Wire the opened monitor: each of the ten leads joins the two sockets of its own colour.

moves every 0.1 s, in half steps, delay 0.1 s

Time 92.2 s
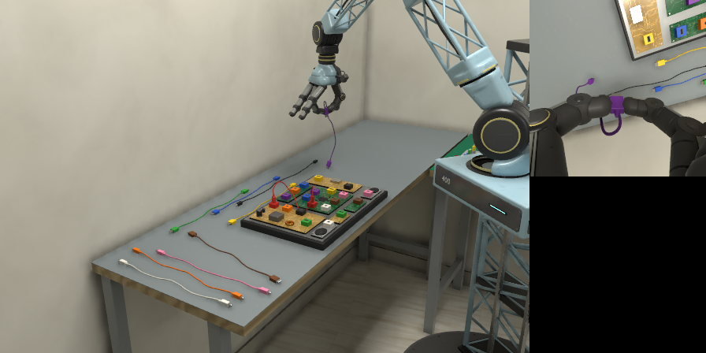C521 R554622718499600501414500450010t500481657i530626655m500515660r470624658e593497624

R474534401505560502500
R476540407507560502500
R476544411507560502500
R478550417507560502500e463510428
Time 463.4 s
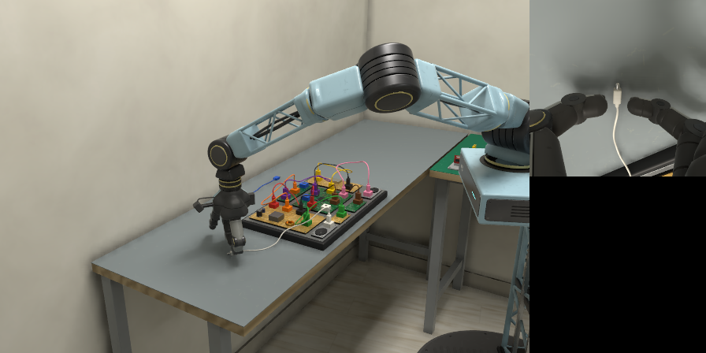C521 R477678582500600500471500596023t500476658i530625657m500522660r470624658e566554532

R505514502501498502500
R506522504
R505524502500498500500
R503520501
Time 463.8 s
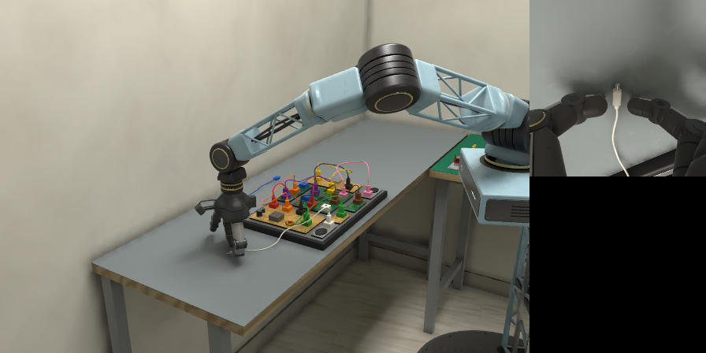C521 R478681583499600500470499595023t500476658i530625657m500522660r470624658e566555532

R502512499
R500504500
hold
hold
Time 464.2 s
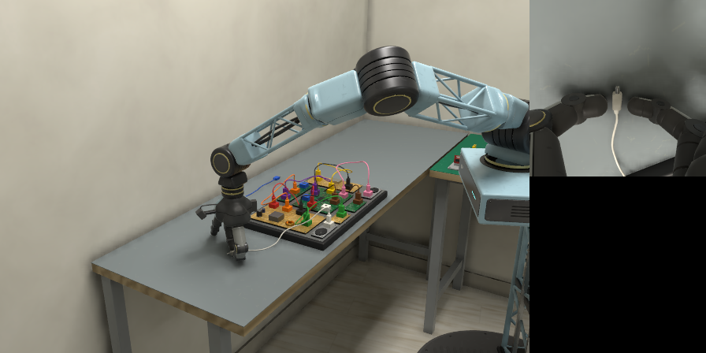C521 R478684583500600500469500595022t500476657i530625657m500522660r470624658e565556533

R500502500t500503500m500497500
Rt500505500m500495500
hold
R500500500t500504500m500496500
Rt500503500m500496500
Rt500503500m500496500
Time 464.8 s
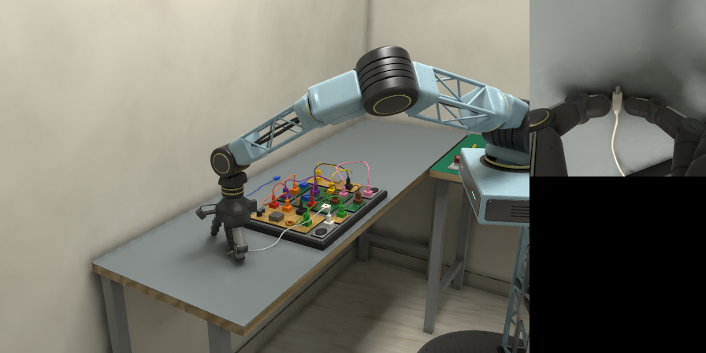C521 R478684583500600500469500595013t500480657i530625657m500517660r470624658e565556532

R501502502t500503500m500496500
Rt500504500m500496500
Rt500499500m500500501
R500500500t500501499i500498502m500497498r500499501
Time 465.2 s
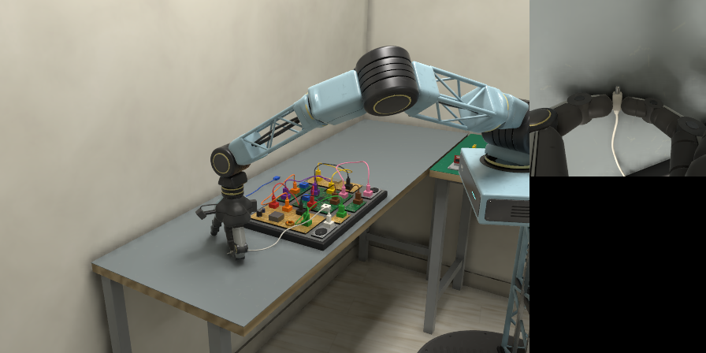C521 R478684583500600500469500595008t500482658i530625657m500514660r470624658e565556533

Rt500502498i500493506m500495497r500495504
R500502500r500491508
Rt500503499i500493506m500495498
Ri500492506r500492506
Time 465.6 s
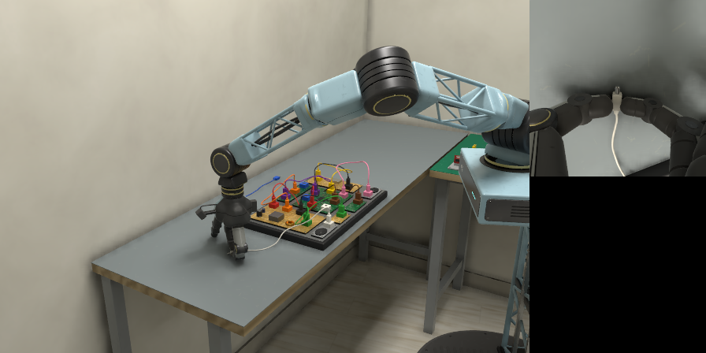C521 R478684583500600500469500595007t500482657i530620661m500513659r470621661e565556533

Ri500492506r500492506
Rt500503499i500492506m500495498r500492506
Ri500492506r500492506
Ri500504497r500504497
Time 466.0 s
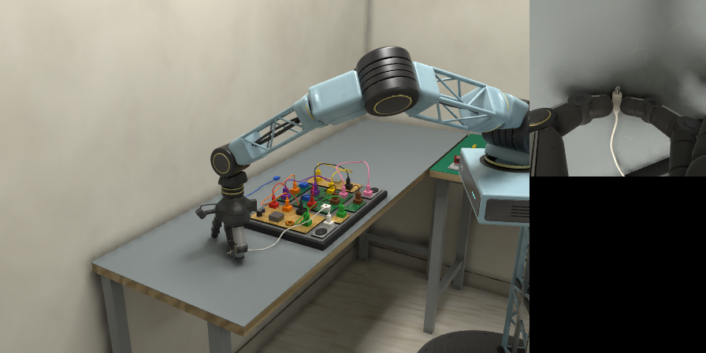C521 R478683583499600501469498595007t500482657i530616664m500513659r470617664e566556532

hold
hold
Rr500502498
Ri500502499
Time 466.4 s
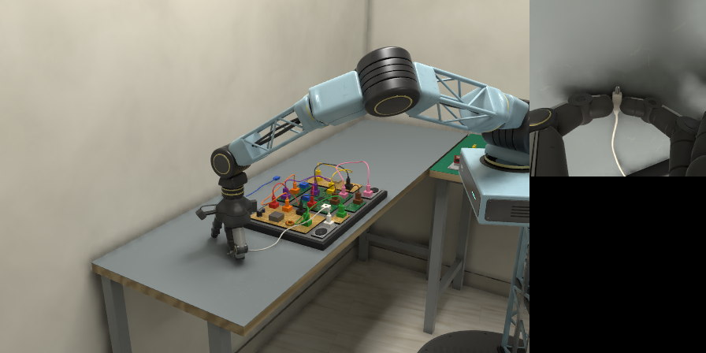C521 R478684583499600501469499595006t500483657i530620662m500513660r470620661e566556532

Rr500502499
hold
hold
Ri500502499r500504496
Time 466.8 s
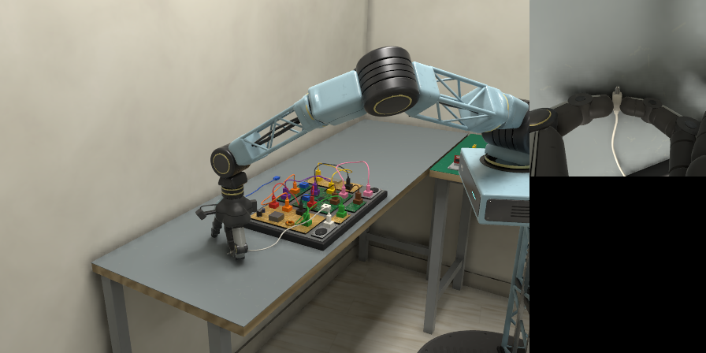C521 R478684583500600501469499595006t500483657i530620661m500513660r470621660e565556532

Rr500501499
Rr500499501
Ri500504496r500499501
Ri500502499r500499501
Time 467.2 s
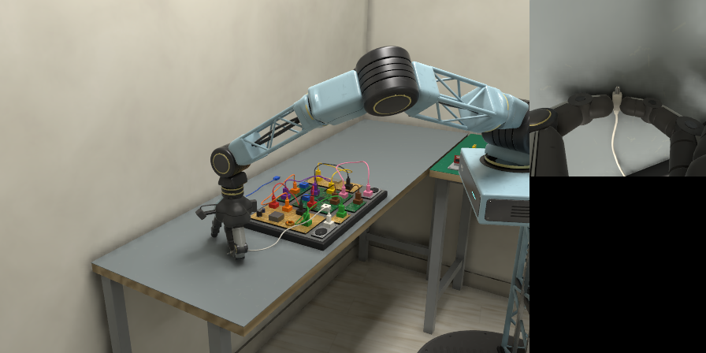C521 R478684583500600500469500595006t500483657i530621660m500513660r470622659e565556532

R500498500i500503497r500503498
R501492502
R509480501500494500500
R523464499500484500500
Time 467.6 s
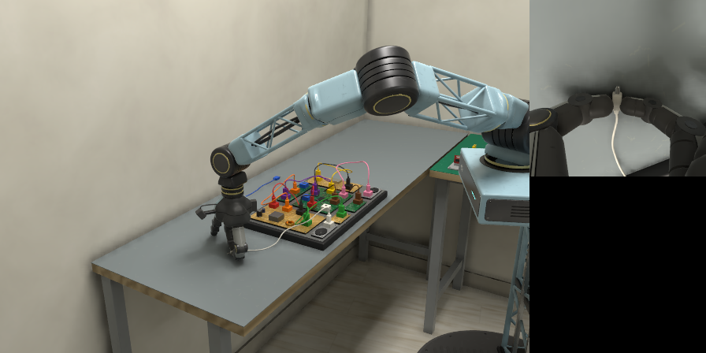C521 R478683583500600500469500595006t500483657i530624657m500513660r470625657e566554533

R546450497500470500500
R573444496500454500500e551416493
R594442497500438500500e562402496
R609448492500428500500e569396504
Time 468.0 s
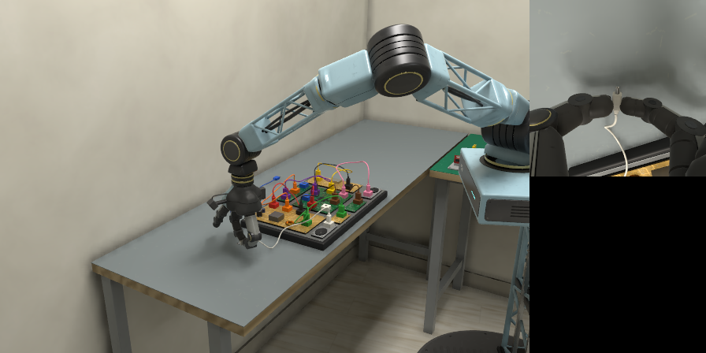C521 R487674583499600500450500586006t500483657i530625656m500513660r470625657e572543532

R616454492501424497500e573394515
R618458493501422497500e575398523
R619460495501420497500e578402530
R620466492501420497500e579408538
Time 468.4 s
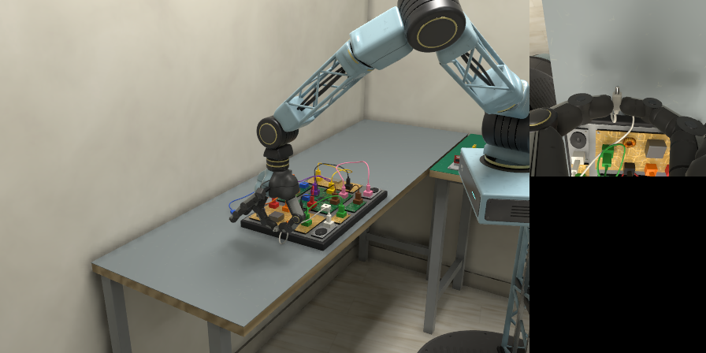C521 R514663581499600499409499541006t500483657i530625656m500513660r470625657e592515537

R616476492501424497500e572418543
R595504495501438497500e545448538
R569534497501454497500e509480526
R536558500501474496500
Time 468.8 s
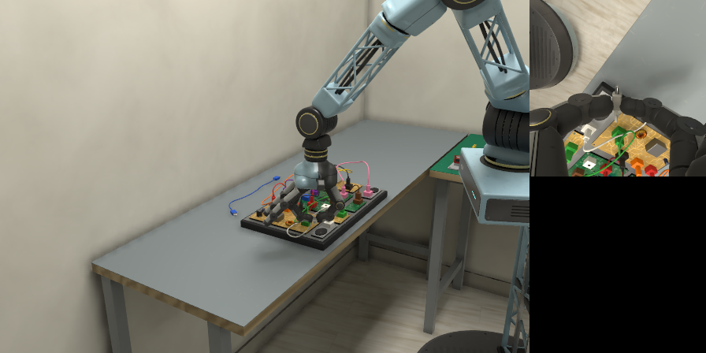C521 R535659580499600499400499495006t500483657i530625656m500513660r470625657e602503544

R515564501501490497500
R506552504
R501530504500500500500
R499510503
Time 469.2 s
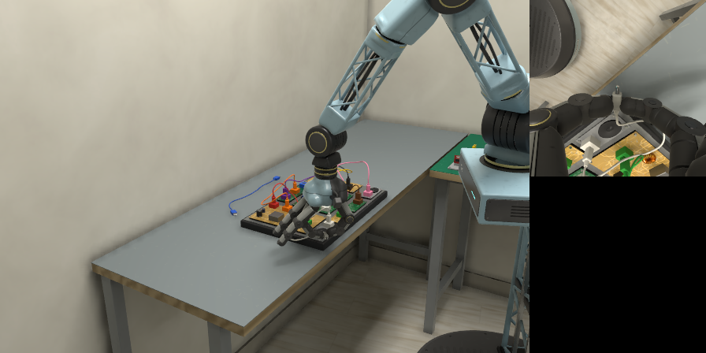C521 R540671580500600500401500483006t500483657i530625656m500513660r470625657e596506546

hold
R500500500
hold
hold
R500504500
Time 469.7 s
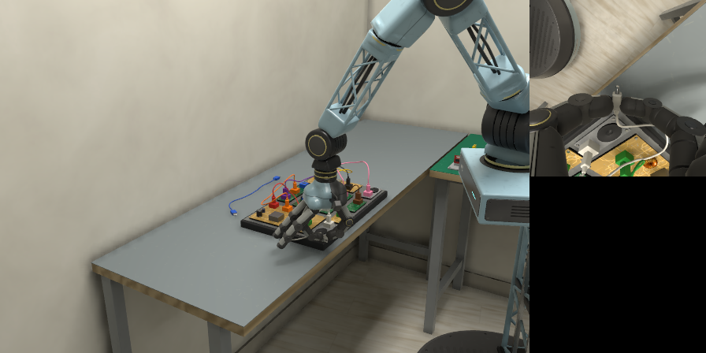C521 R540673581500600500401500483006t500483657i530625656m500513660r470625657e595507547

R501508502
R501514502496500499500
R501518502494500500500e481506519
R499520504485500501500e472506535
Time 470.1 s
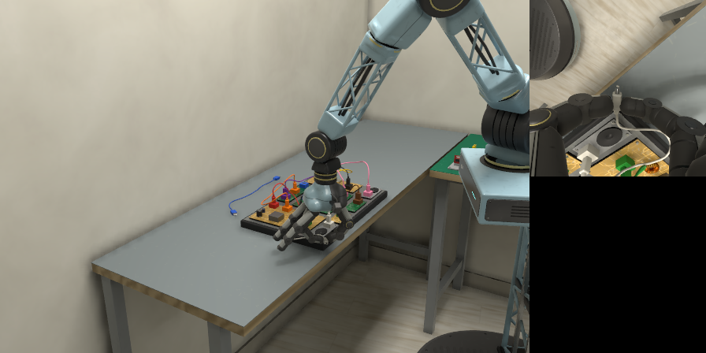C521 R540675581500600498401500483006t500483657i530625656m500513660r470625657e593508548

R501520502477500501500e464504561
R502516506466500501500e456508574
R502514506458502502500e452518569
R499514504458502502500e450524570
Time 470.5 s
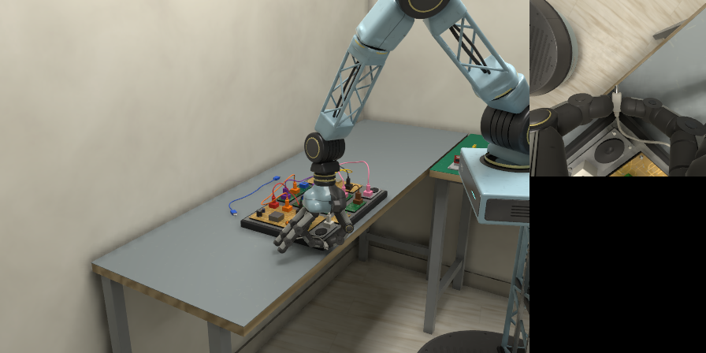C521 R540679581500597476401496484006t500483657i530625656m500513659r470625657e583510561

R498512505465502502500e454524575
R497506503473502501500e467514569
R499504503482502502500
R499502503e490504533
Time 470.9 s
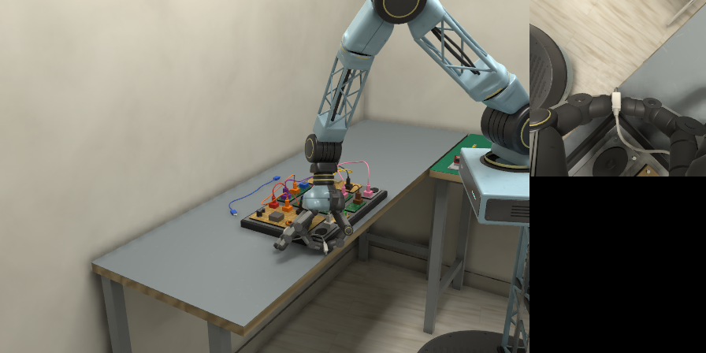C521 R540681580499591458401492486006t500482657i530625656m500512659r470625657e576513574

R499500503496500499500
hold
hold
Rt500504498i500499501m500495498r500499501
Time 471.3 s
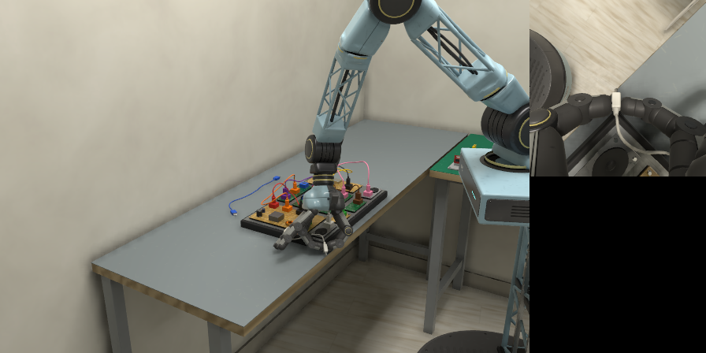C521 R540681580499590456401492486006t500482658i530625656m500512659r470625657e576514576

R500500500t500513493i500496504m500482489r500496503
R499496496502500499500t500520487i500494505m500471479r500493506
R501488489508500499500t500523485i500493506m500468475r500493506
R503480478521500499500i500492506m500467475r500492506e541466471
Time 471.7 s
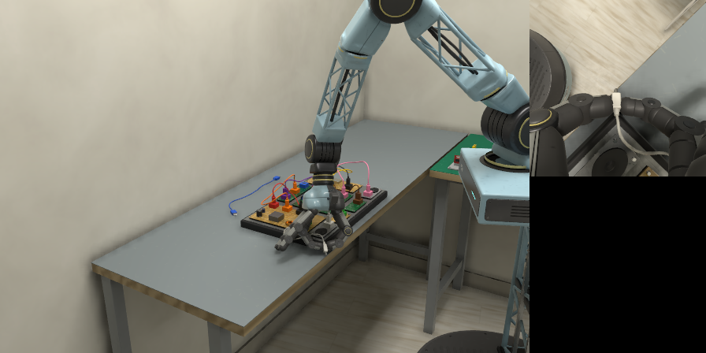C521 R540680580499591458401492486004t500484657i530620661m500511659r470619662e577512574

R506474468531498498500i500492506r500492506e558454461
R505472471535498498500i500492506r500492506e561458449
R504478473534498499500i500492505m500467474r500492505e553472437
R503482478532498500500i500492505r500492505e547484429
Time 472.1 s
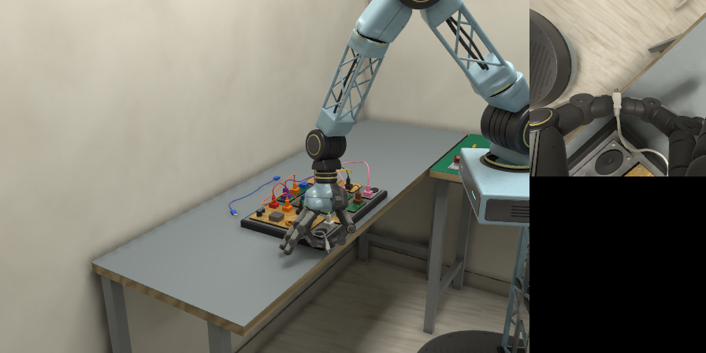C521 R541676575500597478401496484004t500484657i530612667m500512659r470611668e586506568

R502484480530498500500i500492505r500494504e544494419
R500486483527500499500i500492505r500493504e540502414
R502490487521500499500i500492504r500495503e532508428
Ri500493504r500498501
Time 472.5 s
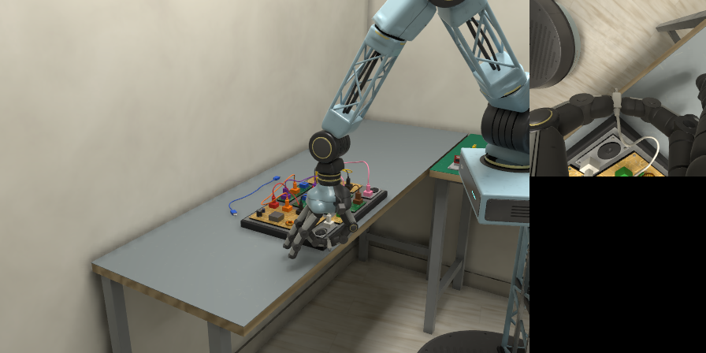C521 R541672571500600498401500483004t500484657i530601673m500512659r470601674e597504549

R500498500i500494503r500498501
hold
hold
Ri500504498r500504497
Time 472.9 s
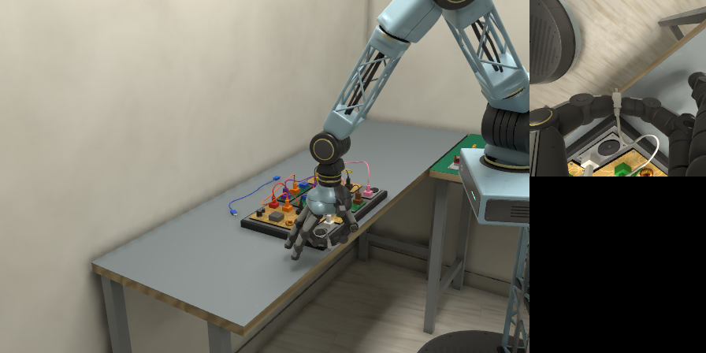C521 R541672571500600500401500483004t500484657i530595676m500512659r470600674e598504548

Ri500519489r500517488
Ri500521487r500521486
Ri500521486r500520485
Ri500516487r500513490
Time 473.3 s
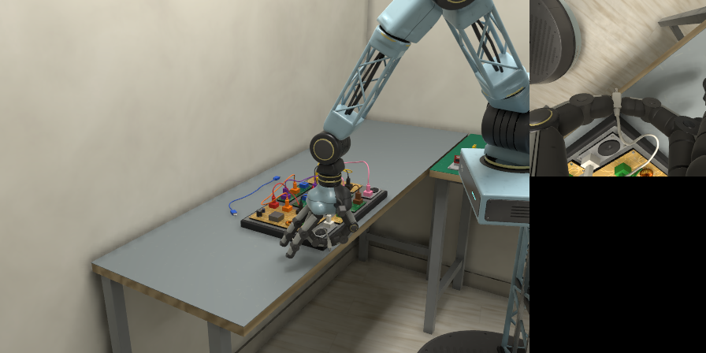C521 R541672571500600500401500483004t500484657i530613666m500512659r470617663e598504548

Ri500511491
Rr500505495
Rr500503497
hold
hold
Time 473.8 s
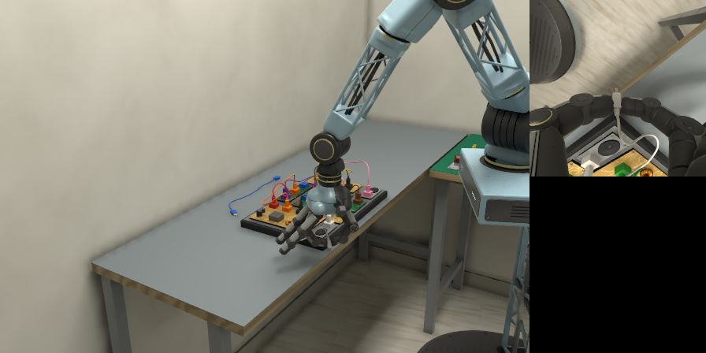C521 R541672571500600500401500483004t500484657i530627655m500512659r470623658e598504548

R501488508503510501500
R501474516504520501500
R503452528506538500500
R506434542508554499500
